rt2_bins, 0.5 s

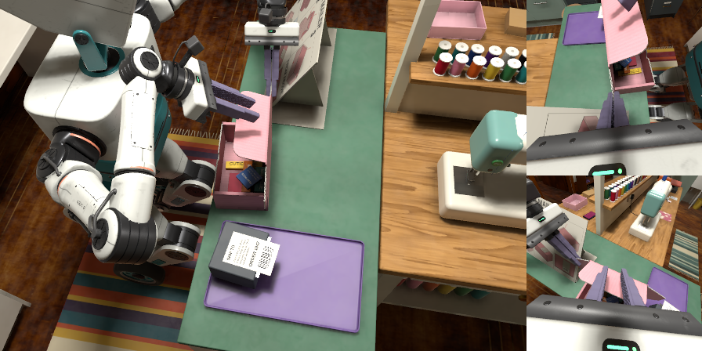R 412 -44 276, 69 29 -67, 40 -91 2, 30. L 432 106 169, 7 -53 -85, -99 -13 0, 2. Base. Camera 563 -613 1016, -11 48 -87, 98 18 -2

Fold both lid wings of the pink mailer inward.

0 142 79 130 116 138 194 195 128 128 128 128 128 128 255 128 128 128
